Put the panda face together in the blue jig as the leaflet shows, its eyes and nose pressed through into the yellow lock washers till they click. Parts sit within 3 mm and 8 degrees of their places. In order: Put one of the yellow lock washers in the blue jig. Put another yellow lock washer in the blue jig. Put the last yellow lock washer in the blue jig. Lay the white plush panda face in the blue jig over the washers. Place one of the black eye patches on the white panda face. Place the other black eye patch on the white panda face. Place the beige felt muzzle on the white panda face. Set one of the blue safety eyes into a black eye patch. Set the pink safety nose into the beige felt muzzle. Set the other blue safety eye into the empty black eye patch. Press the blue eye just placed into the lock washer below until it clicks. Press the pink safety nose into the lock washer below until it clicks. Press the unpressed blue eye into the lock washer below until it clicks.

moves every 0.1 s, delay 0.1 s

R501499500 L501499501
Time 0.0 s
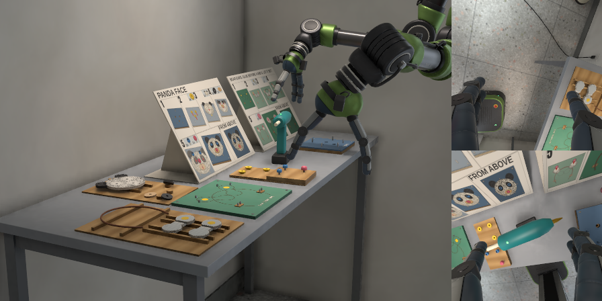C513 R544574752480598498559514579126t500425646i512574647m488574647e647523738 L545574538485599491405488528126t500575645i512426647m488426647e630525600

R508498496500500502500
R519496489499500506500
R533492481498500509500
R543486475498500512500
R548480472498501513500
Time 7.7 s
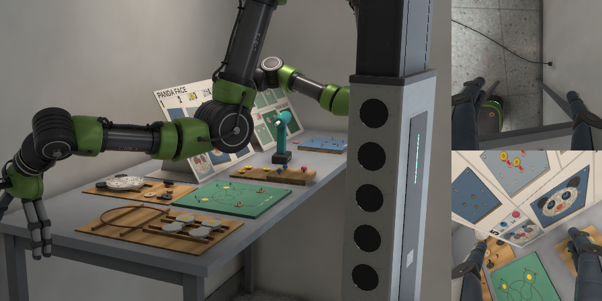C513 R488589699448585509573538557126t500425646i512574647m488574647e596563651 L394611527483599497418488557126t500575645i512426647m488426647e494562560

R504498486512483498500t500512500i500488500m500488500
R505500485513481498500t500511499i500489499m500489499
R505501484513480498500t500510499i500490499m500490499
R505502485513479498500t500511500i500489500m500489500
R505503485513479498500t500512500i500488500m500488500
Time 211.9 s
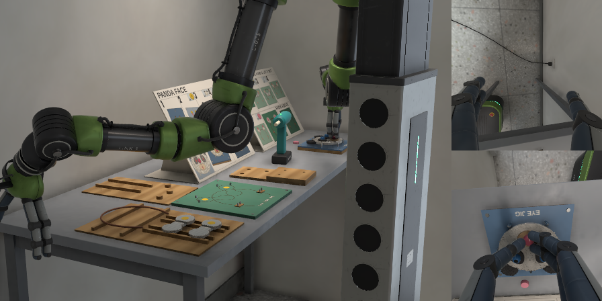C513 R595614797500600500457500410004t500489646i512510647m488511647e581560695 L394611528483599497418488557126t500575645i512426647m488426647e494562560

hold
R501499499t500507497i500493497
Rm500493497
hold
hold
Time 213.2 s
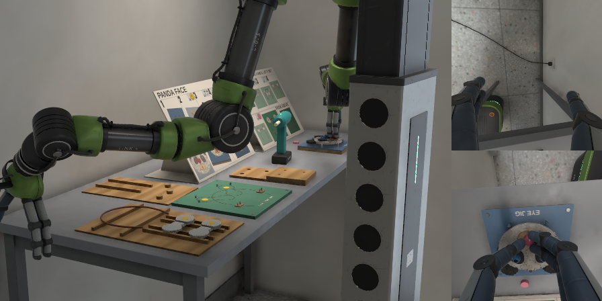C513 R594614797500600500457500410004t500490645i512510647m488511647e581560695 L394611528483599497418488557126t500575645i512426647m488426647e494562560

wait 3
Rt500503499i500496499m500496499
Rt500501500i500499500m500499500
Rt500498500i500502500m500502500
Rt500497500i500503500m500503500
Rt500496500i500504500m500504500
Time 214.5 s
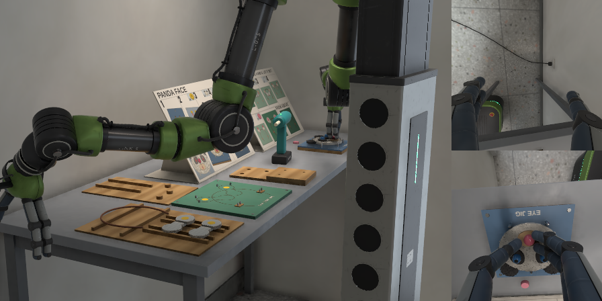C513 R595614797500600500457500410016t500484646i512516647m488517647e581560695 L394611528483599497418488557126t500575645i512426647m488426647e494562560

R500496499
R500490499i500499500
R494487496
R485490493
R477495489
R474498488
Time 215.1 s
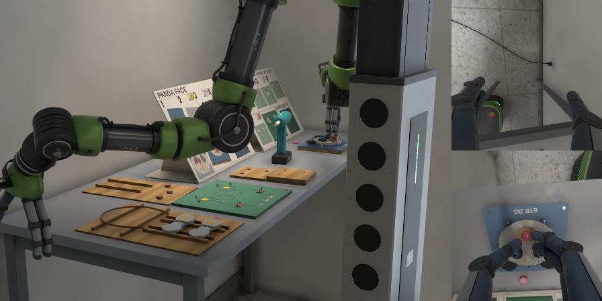C513 R593611796500600500457500410015t500484646i512515646m488516647e581561694 L394611528483599497418488557126t500575645i512426647m488426647e494562560

R476499488
R479499490
R484501492
R490504495
R495506497
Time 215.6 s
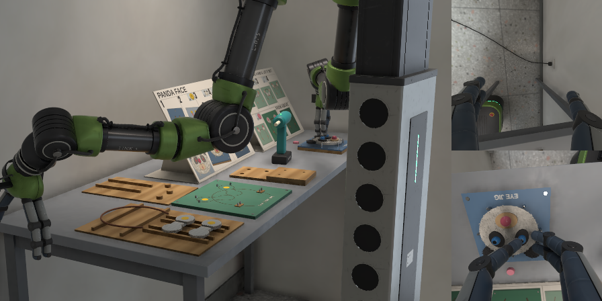C513 R582610792500600500457501410015t500484646i512515646m488516647e578562690 L394611528483599497418488557126t500575645i512426647m488426647e494562560

R499507499
R501507500
R501508501
R501509501
R501511501t500497501
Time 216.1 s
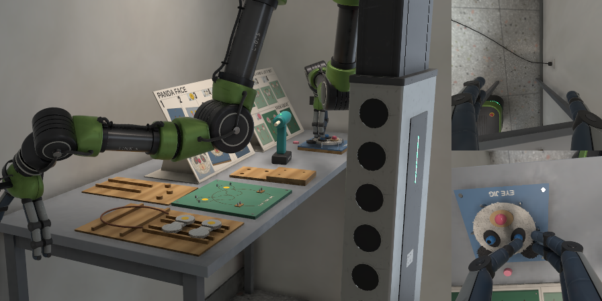C513 R581612791501600501457501410013t500485645i512515646m488516647e578562689 L394611527483599497418488557126t500575645i512426647m488426647e494562560

R501511500
Rt500495502
Rt500494503
Rt500492503
hold
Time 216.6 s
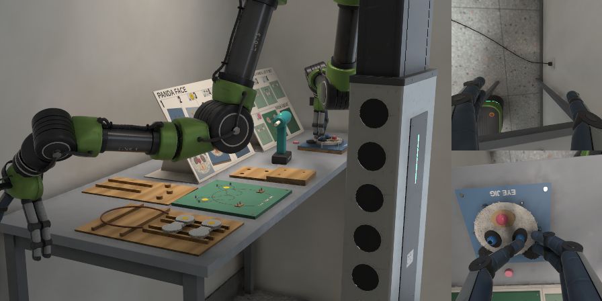C513 R581613792501600502457502410011t500488643i512515646m488516647e578562690 L394611527483599497418488557126t500575645i512426647m488426647e494562560

Rt500491504
R501507498t500490504
R500504497
R499500496t500490504
R499498496t500490504
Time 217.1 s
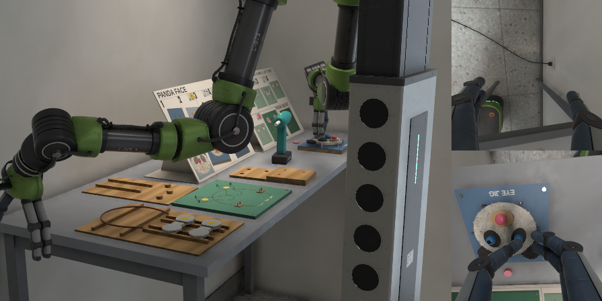C513 R581612791501600501457502410014t500484645i512515646m488516647e578562689 L394611527483599497418488557126t500575645i512426647m488426647e494562560

R501496500
R505496506t500495502
R508498512t500498500
R508502514t500505498
R507506512t500507497
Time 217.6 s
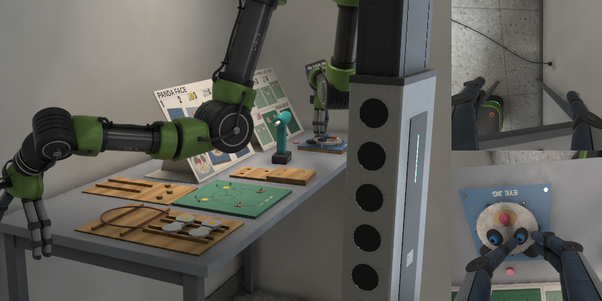C513 R582611793500600500457500410022t500476648i512515646m488516647e578562691 L394611528483599497418488557126t500575645i512426647m488426647e494562560

R504508507
R502507503
hold
Rt500501500
R501500499
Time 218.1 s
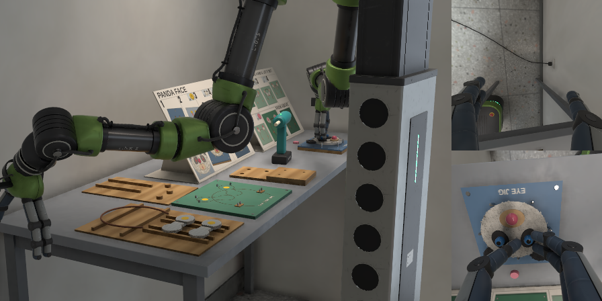C513 R583614796500600500457500410016t500483645i512515646m488516647e578561694 L394611528483599497418488557126t500575645i512426647m488426647e494562560

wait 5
Rt500505500i500496500m500494499
hold
Rt500505500i500495500m500494500
Rt500505500i500495500m500495500
Rt500505500i500495500m500495500
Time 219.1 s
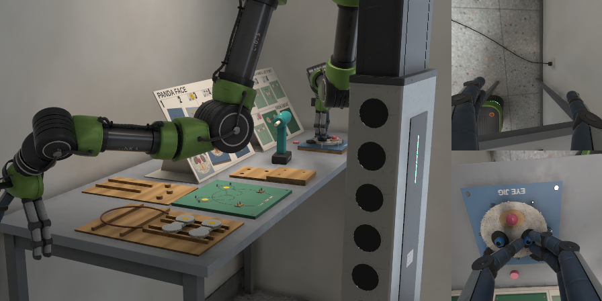C513 R583614796500600500457500410006t500488645i512512646m488510646e578561694 L394611528483599497418488557126t500575645i512426647m488426647e494562560

Rt500503500i500495500m500499500
Rt500499500i500495500
Rt500504498i500498499m500497499
Rt500506497i500498498m500495498
hold
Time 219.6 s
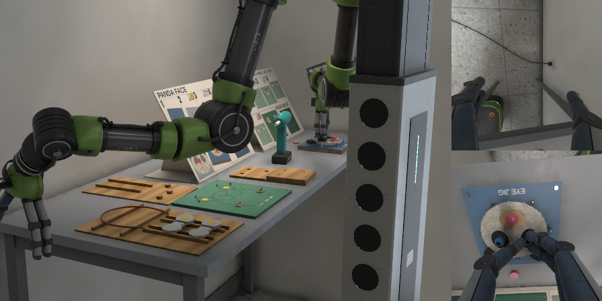C513 R583614796500600500457500410002t500489646i512507647m488509647e578561694 L394611528483599497418488557126t500575645i512426647m488426647e494562560

Ri500497498m500495498
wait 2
R501499500
R501498500
R501497500
hold
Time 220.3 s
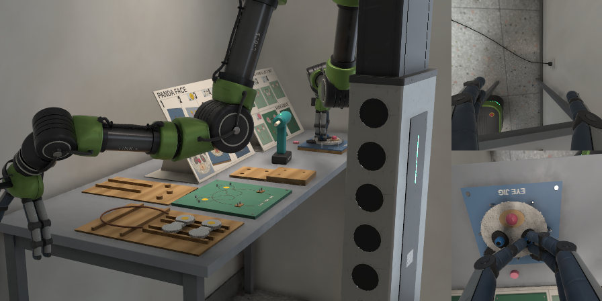C513 R583614796500600500457500410000t500491645i512508646m488509647e578561694 L394611528483599497418488557126t500575645i512426647m488426647e494562560

R500497499
hold
hold
R501500500
hold
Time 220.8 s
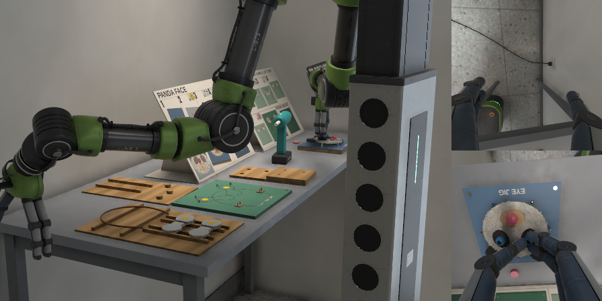C513 R583613796500600500457500410000t500492645i512508646m488508647e578561694 L394611528483599497418488557126t500575645i512426647m488426647e494562560

hold
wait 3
R501501499
R501502499
hold
R501501499
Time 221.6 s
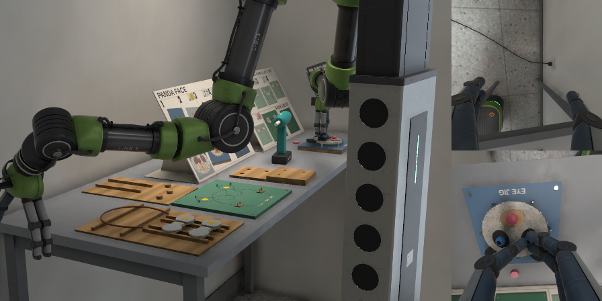C513 R583614796500600500457500410000t500492645i512508646m488508647e578561694 L394611528483599497418488557126t500575645i512426647m488426647e494562560

R500501500
hold
hold
hold
Rt500503499i500497499m500496498
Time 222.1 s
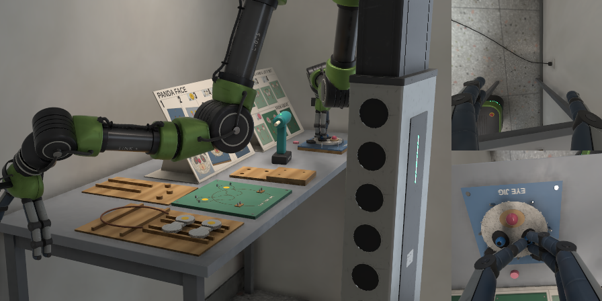C513 R583614796500600500457500410000t500492645i512508646m488508647e578561694 L394611528483599497418488557126t500575645i512426647m488426647e494562560

R501500499t500501500i500499500m500498500
Rt500499500i500501500m500501500
Rt500498500i500502500m500502500
Rt500496500i500504500m500504500
Rt500495500i500505500m500505500
Rt500487500i500511500m500512499
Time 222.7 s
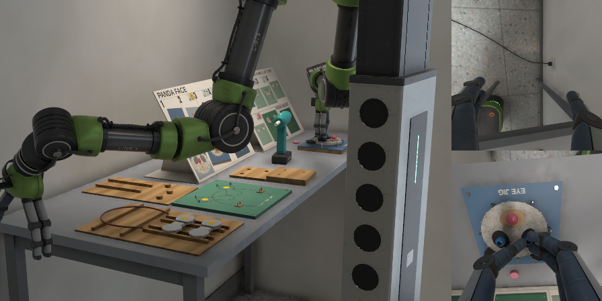C513 R583614796500600500457500410003t500490645i512510646m488510647e578561694 L394611528483599497418488557126t500575645i512426647m488426647e494562560

Rt500480500i500518500m500518499
Rt500475501i500525501m500524500
Rt500477500i500524500m500524500
Rt500485500m500516500
Rt500490500
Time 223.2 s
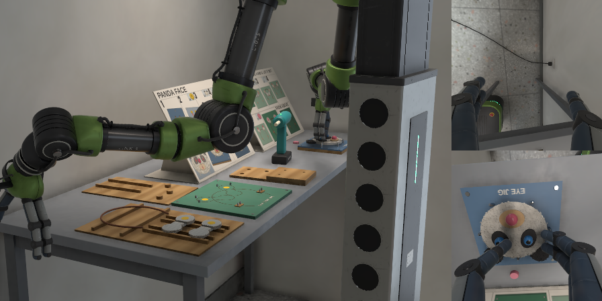C513 R583614796500600500457500410053t500464645i512534647m488534647e578561694 L394611528483599497418488557126t500575645i512426647m488426647e494562560

Rt500491500i500504500
Rt500493500
R501500501t500493500
R501493501t500493500
R501486501t500492500
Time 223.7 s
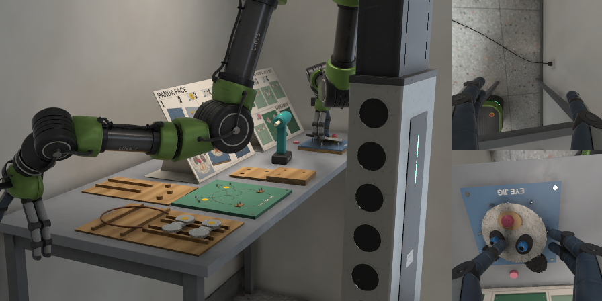C513 R583614796500600500457500410067t500458645i512543647m488542647e578561694 L394611527483599497418488557126t500575645i512426647m488426647e494562560

R501479502498499495500
R500477502496498489500
R498479503495496484500t500502500
R497482504494496481500t500504500
R496484505493496480500t500505500
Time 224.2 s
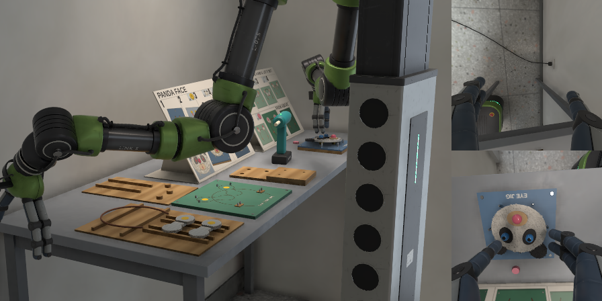C513 R583607796508600498459501409075t500451645i512543647m488542647e577560696 L394611528483599497418488557126t500575645i512426647m488426647e494562560

R496482506492497479500
R496481508492497479500
R497481509492497479500
R497483509492497479500
R498486509492497479500
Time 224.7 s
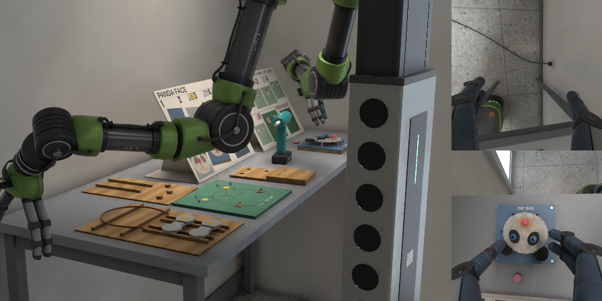C513 R582599799541590488465503406070t500456645i512543647m488542647e571556705 L394611528483599497418488557126t500575645i512426647m488426647e494562560

R498488509492497479500
R498488508491497479500
R497487507491497479500
R496487506492498481500
R497490503494498486500
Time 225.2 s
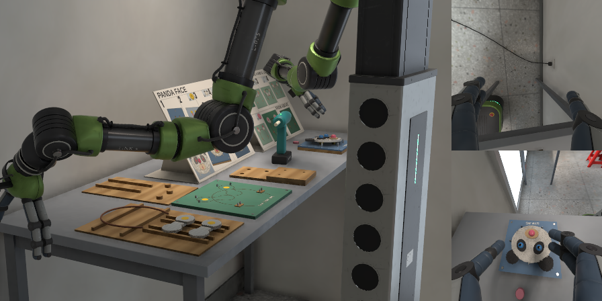C513 R581593803568571480470501405070t500456645i512543647m488542647e564549715 L394611528483599497418488557126t500575645i512426647m488426647e494562560

R498494501497499493500
hold
hold
hold
R501499500
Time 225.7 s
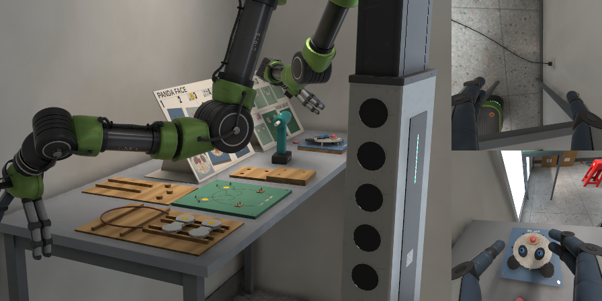C513 R580590804576561477472500404070t500456645i512543647m488542647e561546718 L394611528483599497418488557126t500575645i512426647m488426647e494562560

hold
hold
R502503498503500506500t500509500i500492500m500492500
R503507497505501512500t500512500i500488500m500488500
R504511495507501517500t500512500i500488500m500488500
R503512494507501520500t500512500i500488500m500488500
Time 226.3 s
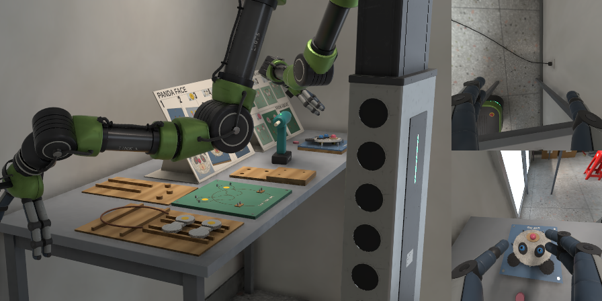C513 R581592804571568479471501404054t500464645i512535647m488535647e562548717 L394611528483599497418488557126t500575645i512426647m488426647e494562560

R503512493507502521500t500512500i500488500m500488500
R503512493508502521500t500512500i500487500m500488500
R504512492508502521500t500503499i500496499m500497499
R504512492508502521500t500512496i500490497m500490497
R504512492507502521500t500502499i500497499m500498499
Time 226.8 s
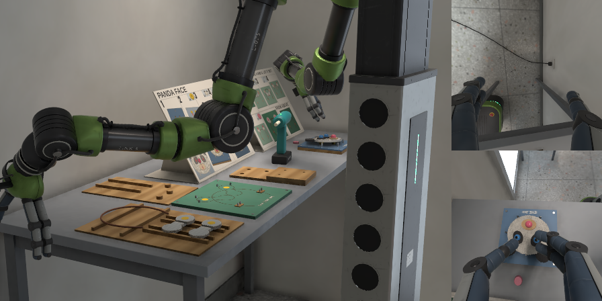C513 R581598801546588487468502405026t500478645i512521646m488521646e569554709 L394611528483599497418488557126t500575645i512426647m488426647e494562560

R504512492507502521500t500511497i500491498m500491498
R504512492507502521500t500498503i500501502m500501502
R504512492507502521500t500503500i500497500m500498500
R504511492507502520500t500495502i500503501m500503501
R504510493506502519500t500497501m500502501
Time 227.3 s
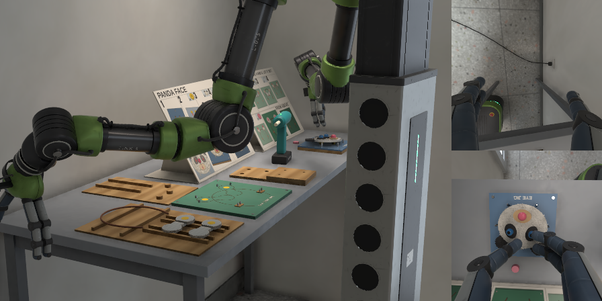C513 R582604798516599495465501406014t500484644i512516646m488516646e575559700 L394611528483599497418488557126t500575645i512426647m488426647e494562560

R503510495504501514500
R502509497
R501506499501500503500
hold
hold
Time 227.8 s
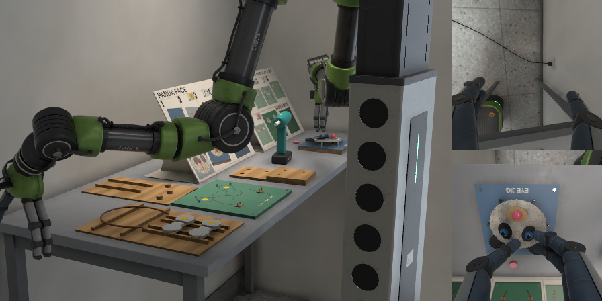C513 R582607797500600500464500407020t500481645i512518646m488518647e578561695 L394611528483599497418488557126t500575645i512426647m488426647e494562560

R501500499
hold
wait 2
R500506500
R499512500
R499515500
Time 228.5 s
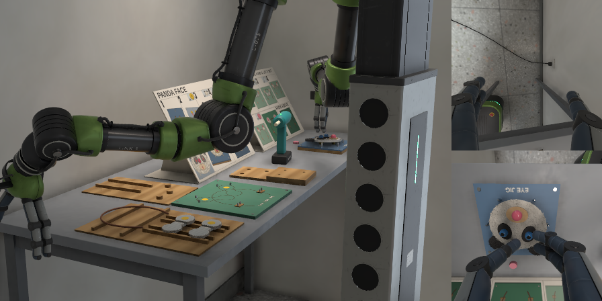C513 R582608797500600500463500407020t500481645i512518646m488518647e578561694 L394611528483599497418488557126t500575645i512426647m488426647e494562560

R500513500
R501508499
hold
R501501499
hold
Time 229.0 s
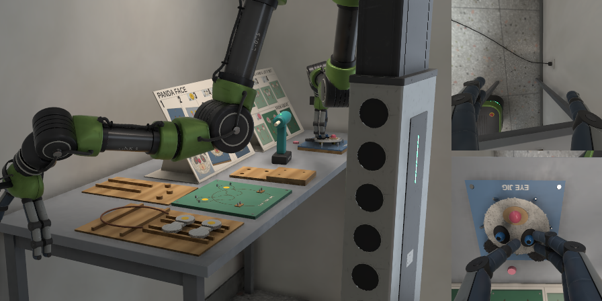C513 R582613797500600500463500407020t500481645i512518646m488518647e578561694 L394611528483599497418488557126t500575645i512426647m488426647e494562560

hold
Rt500505500i500496500m500495500
hold
Rm500495500
Rt500505500i500496500m500495500
Rt500505500i500496500m500495500
Rt500505500i500496500m500495500
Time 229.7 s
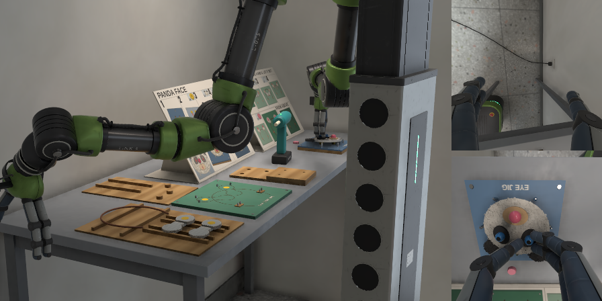C513 R582613797500600500463500407010t500487645i512514646m488513647e578561694 L394611528483599497418488557126t500575645i512426647m488426647e494562560

Rt500505500i500496500m500494500
Rt500499500i500496500m500494500
Rt500502499i500499500m500498499
Rt500505497i500497498m500496497
Rt500507497
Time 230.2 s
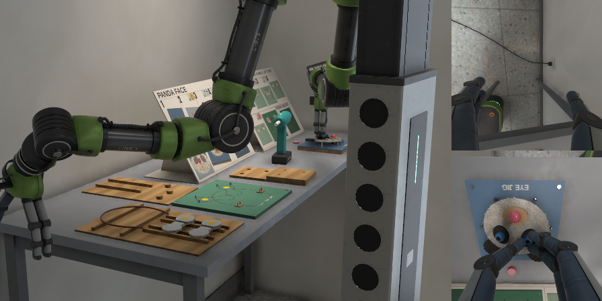C513 R582613797500600500463500407003t500489646i512510647m488507647e578561694 L394611528483599497418488557126t500575645i512426647m488426647e494562560

Ri500496498m500496498
hold
hold
hold
R501499500
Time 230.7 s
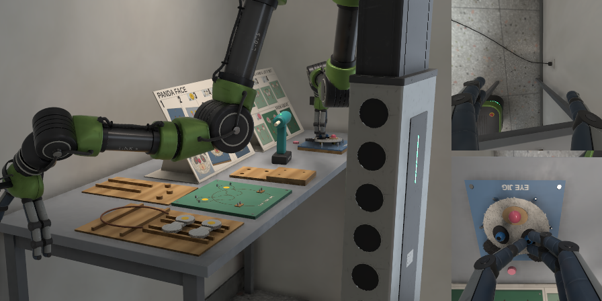C513 R582613797500600500463500407000t500492645i512511646m488507646e578561694 L394611528483599497418488557126t500575645i512426647m488426647e494562560

R502499500
R503499499
R503499499
R503500499
R503500499
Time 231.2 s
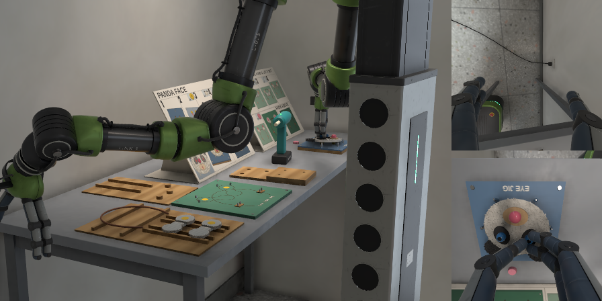C513 R583613797500600500463500407000t500492644i512511646m488506646e578561694 L394611528483599497418488557126t500575645i512426647m488426647e494562560

Rt500503499i500494498m500499500
R502500499
R501501499t500504499i500496499
Ri500495498m500498499
R500502499t500505498m500497499
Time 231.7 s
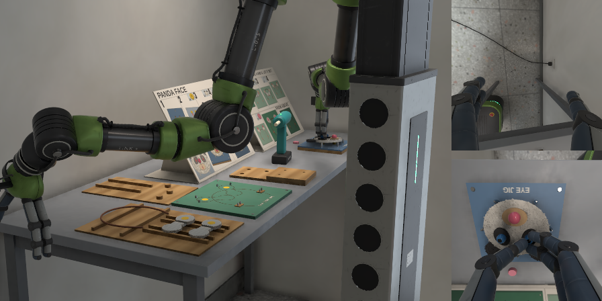C513 R583613797500600500463500407000t500493644i512511646m488505646e579561694 L394611528483599497418488557126t500575645i512426647m488426647e494562560

Rt500503499i500495498m500498499
R501502499
R501502498
hold
hold
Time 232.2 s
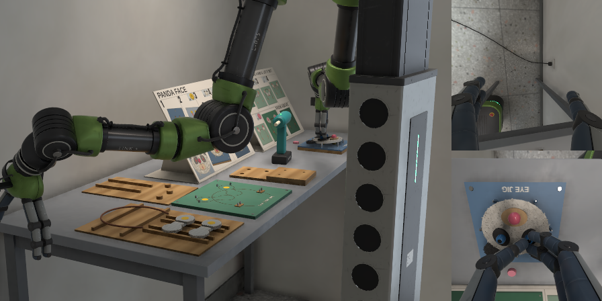C513 R583614796500600500463500407000t500494644i512511647m488505646e579561694 L394611528483599497418488557126t500575645i512426647m488426647e494562560

R502502499
hold
hold
R501501499t500502499i500496499
R501500500t500501500i500499500m500499500
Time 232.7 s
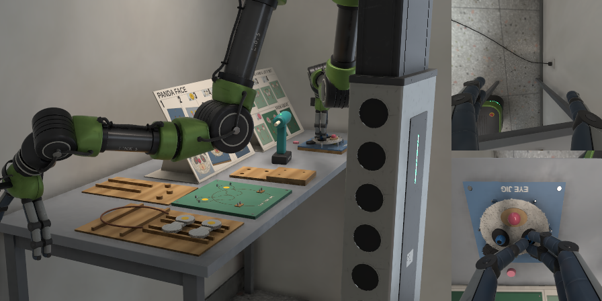C513 R583614796500600500464500407000t500494644i512511647m488505646e579561693 L394611527483599497418488557126t500575645i512426647m488426647e494562560

Rt500499500i500501500m500501500
Rt500497500i500502500m500502500
Rt500496500i500504500m500504500
Rt500495500i500505500m500505500
Rt500490501i500509500m500512501
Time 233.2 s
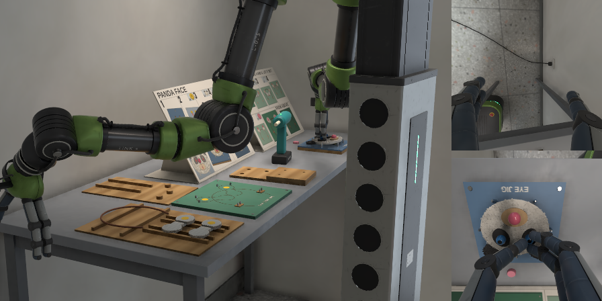C513 R583614796500600500463500407001t500492644i512513647m488507646e579561694 L394611528483599497418488557126t500575645i512426647m488426647e494562560

Rt500491501i500509499m500513500
R500498499t500493501i500506500m500511501
R500496499i500499500m500503500
R500492500
R501490500m500498500
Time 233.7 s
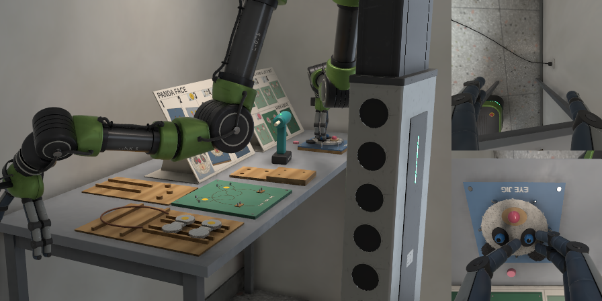C513 R583614796500600500463500407022t500482645i512522646m488520646e579561693 L394611528483599497418488557126t500575645i512426647m488426647e494562560

R501488500t500499500i500498500
R501488499
R500491499
hold
hold
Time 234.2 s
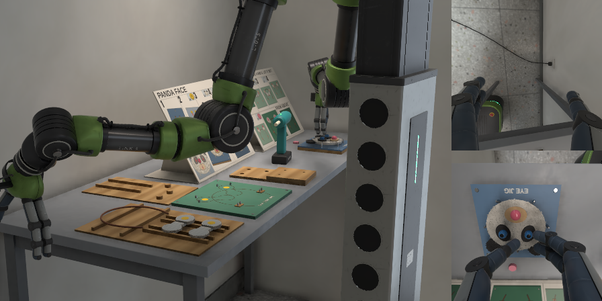C513 R583609796500600500463500407020t500481645i512518647m488518646e579561694 L394611528483599497418488557126t500575645i512426647m488426647e494562560

R501499500
hold
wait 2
R500495500499500496500t500491500i500509500m500509500
R499490500498499492500t500483500i500517500m500517500
R498489501496499486500t500477500i500524500m500524500
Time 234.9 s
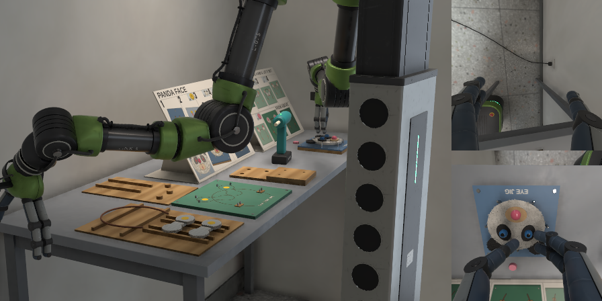C513 R583608796502600499464500407028t500477645i512522647m488522647e578561694 L394611528483599497418488557126t500575645i512426647m488426647e494562560

R498490501494498482500i500518500m500518500
R497487502493498479500
R497482502493498478500t500496500
R497477504493499478500
R498477505492499478500
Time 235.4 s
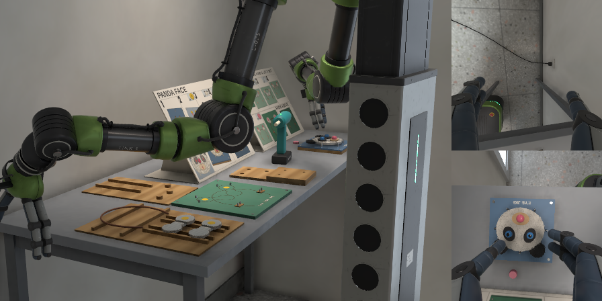C513 R582603797527596492466502406068t500457645i512542647m488542647e574559700 L394611528483599497418488557126t500575645i512426647m488426647e494562560

R498479507492498478500
R498482509492498478500
R498485511492498478500
R498488512492498478500
R496489512492498478500
